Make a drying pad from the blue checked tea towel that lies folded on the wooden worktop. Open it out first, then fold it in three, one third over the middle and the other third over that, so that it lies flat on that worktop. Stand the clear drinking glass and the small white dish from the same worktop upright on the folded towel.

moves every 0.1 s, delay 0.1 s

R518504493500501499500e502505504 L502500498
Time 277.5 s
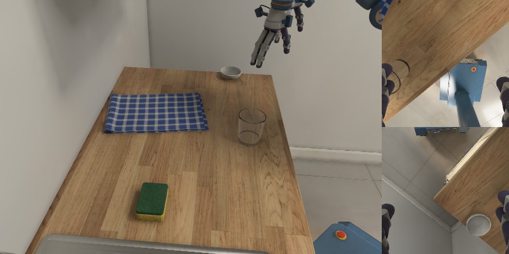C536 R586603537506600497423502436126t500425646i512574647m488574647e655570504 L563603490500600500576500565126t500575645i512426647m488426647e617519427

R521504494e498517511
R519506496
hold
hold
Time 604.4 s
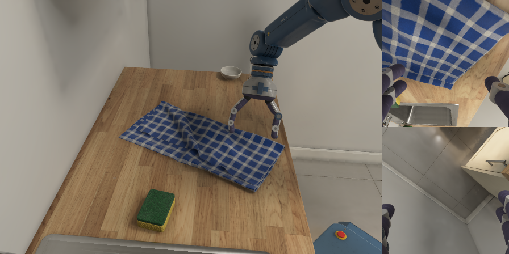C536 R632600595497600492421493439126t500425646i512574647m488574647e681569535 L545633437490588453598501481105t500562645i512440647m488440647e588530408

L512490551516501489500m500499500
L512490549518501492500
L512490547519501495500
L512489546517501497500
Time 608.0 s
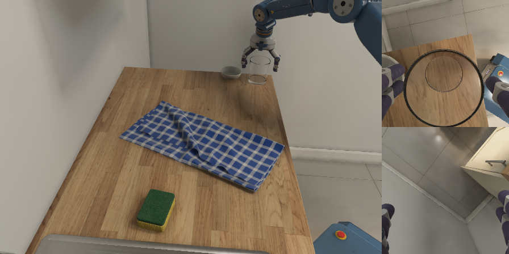C536 R632599595497600492421493439126t500425646i512574647m488574647e681569535 L568638545508597523594500466098t500558646i512443647m488442647e608554463

Lt500495500i500512500m500512500
Lt500497500i500512500m500512500
Lt500496500i500511500m500512500
Lt500498500i500498500m500498500
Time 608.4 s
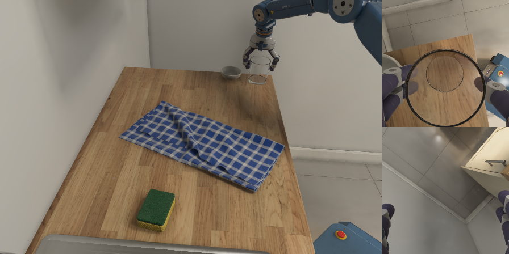C536 R632599594497600492421493439126t500425646i512574647m488574647e681569535 L568638545508597523594500466072t500547646i512458647m488457647e608554463

Li500502500m500502500
L504500496t500492500i500506499m500506499
Lt500488500i500512499m500512499
Lm500511499
Lt500485499i500513499m500514499
hold
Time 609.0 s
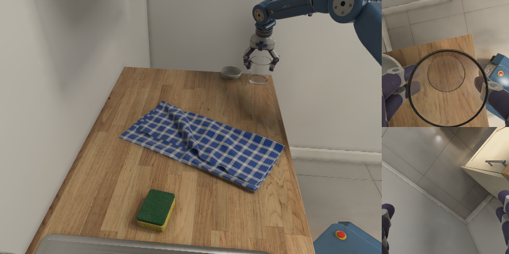C536 R632599595497600492421493439126t500425646i512574647m488574647e681569535 L568638545508597523594500466069t500547646i512461647m488460647e608554463

hold
Li500512498
hold
L504501496
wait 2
L503487494500501500500
L502473491500502500500
L496467477500507500500
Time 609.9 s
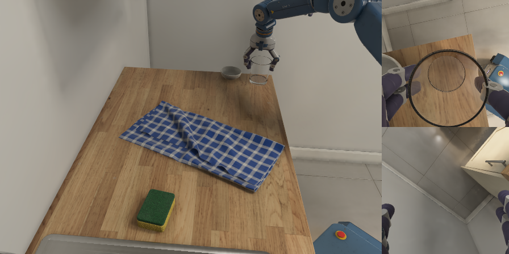C536 R632599595497600492421493439126t500425646i512574647m488574647e681569534 L568637545508597523594500466069t500547646i512461647m488460647e608553462

L491475460500512500500
L487485449500514500500
L484493446500515500500
L483498444500515500500
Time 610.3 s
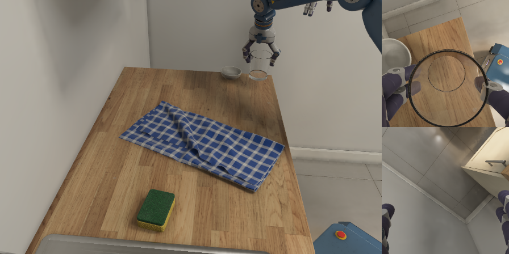C536 R632599594497600492421493439126t500425646i512574647m488574647e681569534 L564627532511597522588501453069t500547646i512461647m488460647e607542453

L483499445499515500500
L483499445499515500500
L482498444499515500500
L482498444499515500500
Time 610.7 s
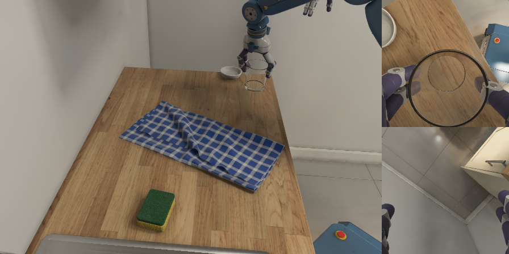C536 R632599595497600492421493439126t500425646i512574647m488574647e681569535 L557627510516597520576501435069t500547646i512461647m488460647e600534439

L482499444499515501500
L482499445499515501500
L482498444499515501500
L482498443499515501500
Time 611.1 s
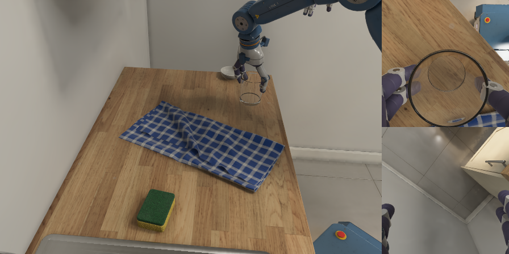C536 R632599594497600492421493439126t500425646i512574647m488574647e681569535 L550627488520597516560501420069t500547646i512461647m488460647e591532421

L482498442499514501500
L482498442498514500500
L482498442498514500500
L482499441498515500500
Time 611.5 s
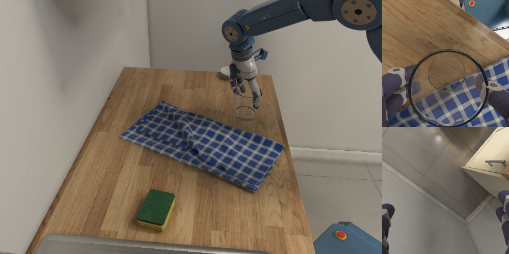C536 R632599594497600492421493439126t500425646i512574647m488574647e681569535 L543627466523597512542502409069t500547646i512461647m488460647e583535401

L484501443498514501500
L487511450498512501500
L491521462498509500500
L496525476498505500500
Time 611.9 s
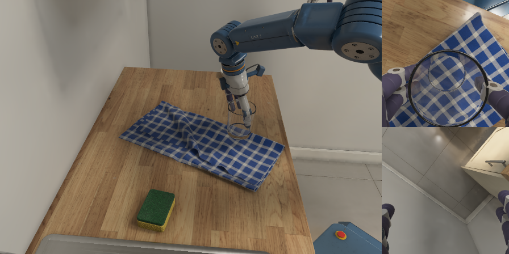C536 R632599594497600492421493439126t500425646i512574647m488574647e681569535 L536629445524597507523502403069t500547646i512461647m488460647e577544382

L499521488
L502511494
L503502494499500500500
L503500494
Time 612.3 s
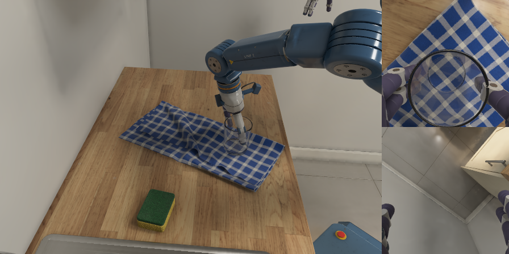C536 R632599595497600492421493439126t500425646i512574647m488574647e681569535 L534638440524597505518500402069t500547646i512461647m488460647e574549379

hold
L501499495
L502498495
hold
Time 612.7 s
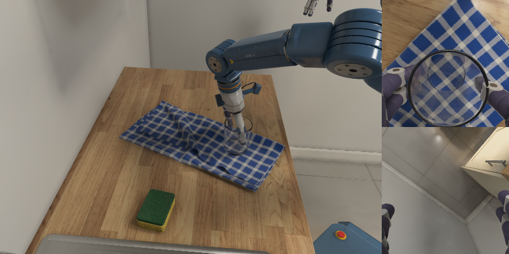C536 R632599594497600492421493439126t500425646i512574647m488574647e681569535 L534638440524597505517500402069t500547646i512461647m488460647e574549379

hold
L502498495
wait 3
Lt500486499m500512498
L503499495t500493500i500506500m500506500
Lt500501500i500499500m500499500
Lt500502500i500498500m500498500
Lt500504500i500496500m500496500
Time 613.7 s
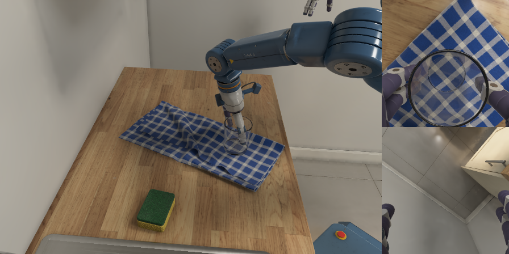C536 R632599594497600493421493439126t500425646i512574647m488574647e681569534 L534638440524597504518500402071t500548646i512460647m488459647e574549380

Lt500511500i500485500m500486500
Lt500511500
Lt500505500i500490500m500491500
Lt500499500
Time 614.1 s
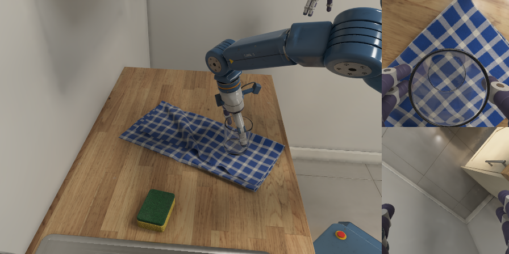C536 R632599594497600492421493439126t500425646i512574647m488574647e681569535 L534638440524597504518500402094t500558646i512447647m488447647e574549380

Lt500497500
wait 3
L501485494t500508500i500492500m500492500
L499471495m500491500
L498460504501502500500i500493499m500493499
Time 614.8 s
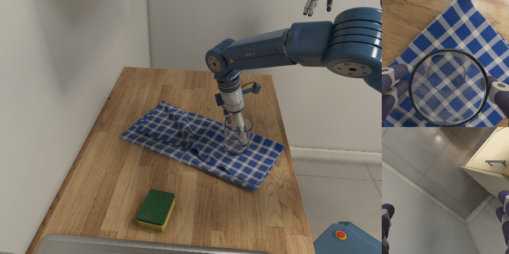C536 R632599595497600492421493439126t500425646i512574647m488574647e681569535 L534636440524597504518500402096t500557646i512444647m488444647e575548380

L499459515501505501500
L503472532502510502500
L507488546503513504500
L510499549504514508500
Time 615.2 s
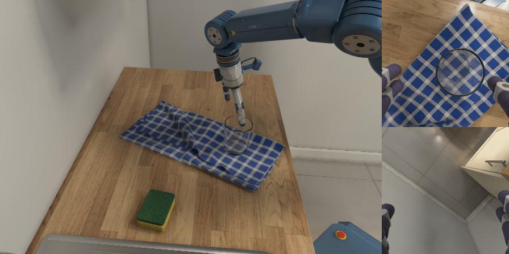C536 R632599594497600493421493439126t500425646i512574647m488574647e681569534 L533621448523597504510502401109t500563646i512437646m488438647e579539389

L510502548504513511500
L511505547504513511500
L511508549502515510500
L511509552500516509500
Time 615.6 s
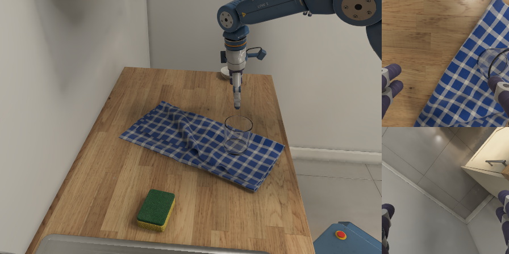C536 R632599594497600493421493439126t500425646i512574647m488574647e681569535 L536622469511599505490506401109t500564646i512437646m488437646e586533409

L510510554498516508500
L511510553499515507500
L511508552502515507500
L511506549506515508500
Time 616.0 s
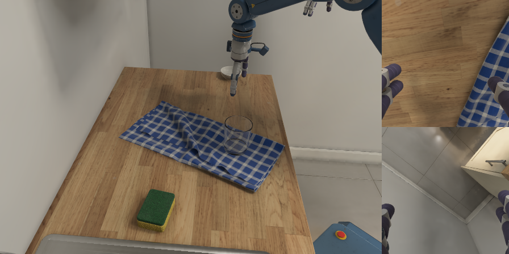C536 R632600595497600492421493439126t500425646i512574647m488574647e681569535 L539626491500600501467501406109t500564646i512437646m488437646e593535432

L510505547509514509500
L510505544510513509500
L509506543510513510500
L509505543510513511500
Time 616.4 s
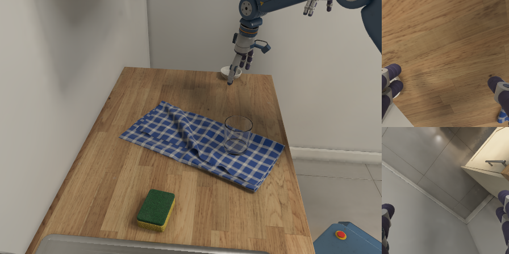C536 R632599594497600493421493439126t500425646i512574647m488574647e681569534 L542628512489599511448504414109t500564646i512437646m488437646e600538445

L509505543510513511500
L510505543509513511500
L510505543507513511500
L508504538505511510500
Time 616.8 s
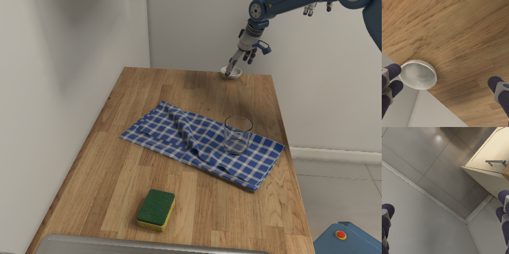C536 R632599594497600493421493439126t500425646i512574647m488574647e681569534 L545631531478594525433504426109t500564646i512437646m488437646e607542453

L507503531504509507500
L505501517503505504500
hold
hold
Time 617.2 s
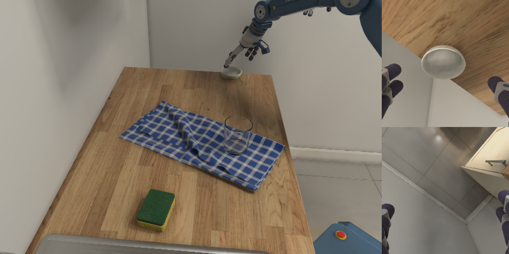C536 R632599595497600492421493439126t500425646i512574647m488574647e681569534 L547633545472590533424500435109t500564646i512437646m488437646e609548460

hold
hold
hold
L502499499500501500500
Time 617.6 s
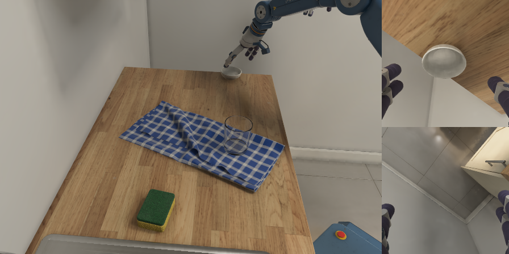C536 R632599594497600493421493439126t500425646i512574647m488574647e681569534 L547632545471590533424500435109t500564646i512437646m488437646e609548459

hold
hold
hold
L499509501t500499500i500501500m500501500
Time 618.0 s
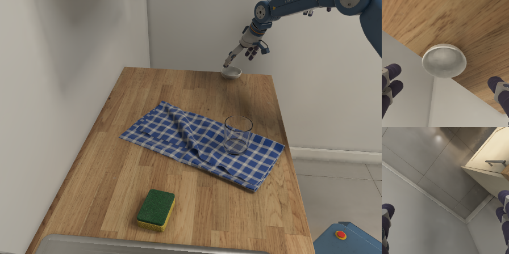C536 R632599594497600492421493439126t500425646i512574647m488574647e681569534 L547632545472590533424500436109t500564646i512437646m488437646e609548460

L496519505
L494528507
L494533507499500500500
L496532504499500499500
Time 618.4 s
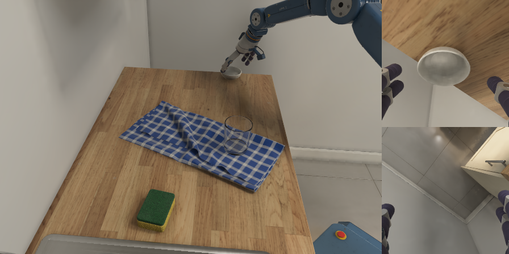C536 R632599595497600493421493439126t500425646i512574647m488574647e681569535 L544641548472590533424500436108t500563646i512438646m488438646e606554462

L498526501
L501513498500500500500
L504507495
hold
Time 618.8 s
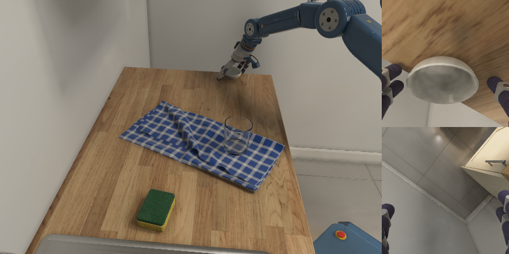C536 R632599595497600492421493439126t500425646i512574647m488574647e681569535 L542649551472590533424500435108t500563646i512438646m488438646e602564465

hold
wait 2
Lt500489500i500513500m500512500
hold
Lt500490500i500513500m500512500
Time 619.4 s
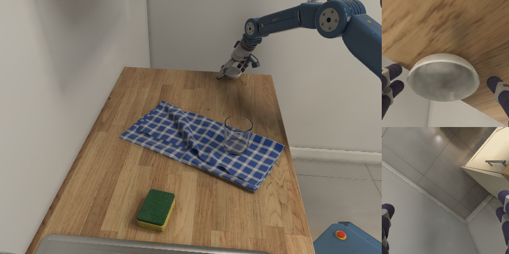C536 R632599595497600492421493439126t500425646i512574647m488574647e681569535 L542649551472590533424500435103t500561646i512440646m488441647e602565465

Lt500495500i500513500m500512500
Lt500496500i500513500m500512500
Lt500495500i500511500m500512500
Lt500502500i500501500m500501500
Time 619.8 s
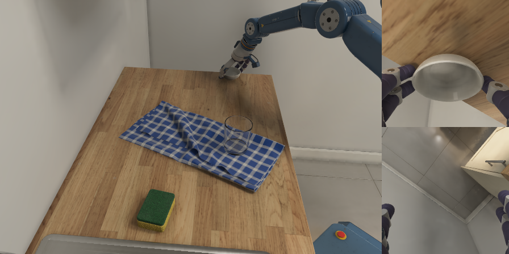C536 R632599595497600492421493439126t500425646i512574647m488574647e681569535 L542649551471590533424500435078t500551646i512456646m488456646e602565465

Lt500495501i500504500m500502500
Lt500488501i500508500m500506500
Lt500486500i500509499m500508499
L506506491t500483499i500514499m500513499
Li500515499
hold
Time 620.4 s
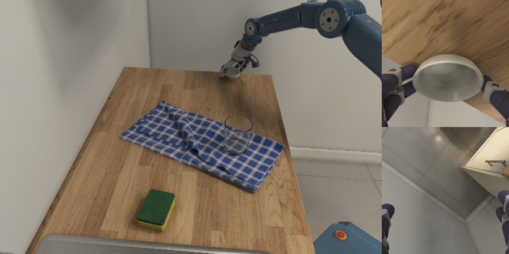C536 R632599594497600492421493439126t500425646i512574647m488574647e681569535 L542649551472590533424500435075t500550646i512457647m488458647e602564465

hold
L505491492
L504476491
L499464485499499499500
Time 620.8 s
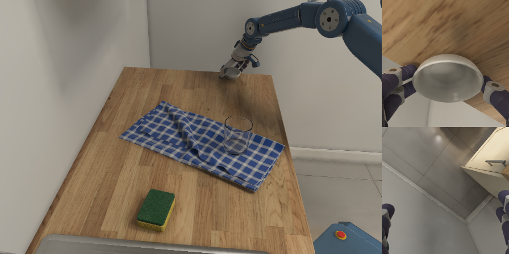C536 R632599595497600492421493439126t500425646i512574647m488574647e681569535 L542647551472590533424500435075t500550646i512457647m488458647e603564465

L493464475499497499500
L483475465500497499500
L474490456500497500500
L469501452499496500500
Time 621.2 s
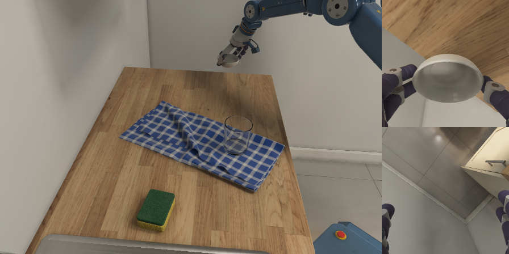C536 R632599595497600492421493439126t500425646i512574647m488574647e681569534 L537632545470590533426500433075t500550646i512457647m488458647e602553459

L468501453499496500500
L468499453499496500500
L468497452500496500500
L468498452500496501500
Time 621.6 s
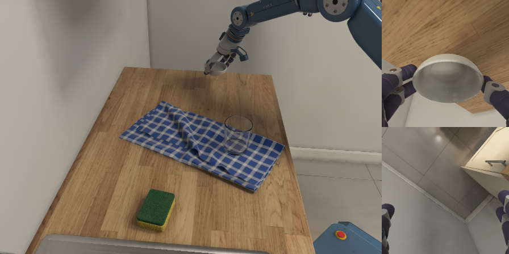C536 R632599595497600492421493439126t500425646i512574647m488574647e681569535 L523632526469590531429500430075t500550646i512457647m488458647e594547448

L468498453500496501500
L467499453499496501500
L467498453499496500500
L468499453499496500500
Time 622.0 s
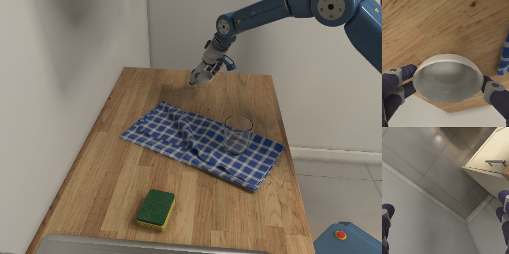C536 R632599594497600492421493439126t500425646i512574647m488574647e681569535 L509632507468590530433501426075t500550646i512457647m488458647e585545435

L468498453499496501500
L469498452499496501500
L469498452500496501500
L468498452500495500500
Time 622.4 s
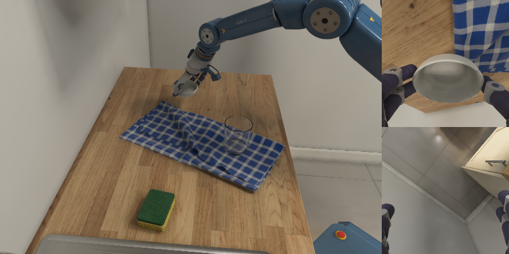C536 R632599594497600492421493439126t500425646i512574647m488574647e681569535 L496632489467590528436500423075t500550646i512457647m488458647e577547422

L469499452499495500500
L470503452499495500500
L473509456499496501500
L482523468499496501500
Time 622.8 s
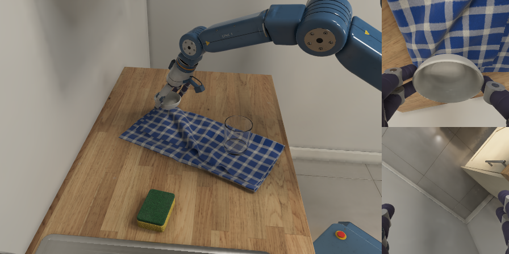C536 R632599594497600492421493439126t500425646i512574647m488574647e681569535 L482633471466590527440501420075t500550646i512457647m488458647e571553412

L493534483
L500533492
L503523495
L504511496
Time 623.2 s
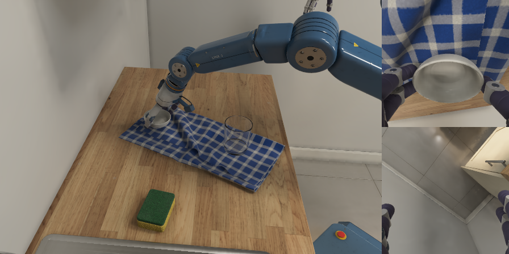C536 R632599594497600493421493439126t500425646i512574647m488574647e681569535 L476645463465590525442501418075t500550646i512457647m488458647e567561411

hold
hold
L504499495
hold
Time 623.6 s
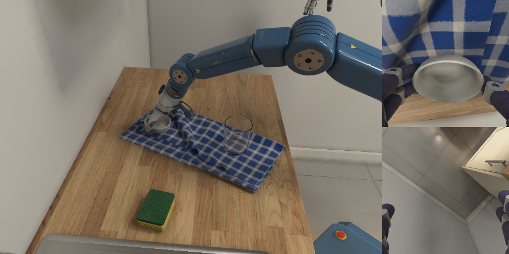C536 R632599594497600493421493439126t500425646i512574647m488574647e681569535 L476648463464590525443500418075t500550646i512457647m488458647e566562411

hold
Lt500489500i500511499m500510499
Lt500496500i500504500m500503500
Lt500501500i500499500m500499500
Lt500503500i500497500m500497500
L503499495t500505500i500495500m500495500
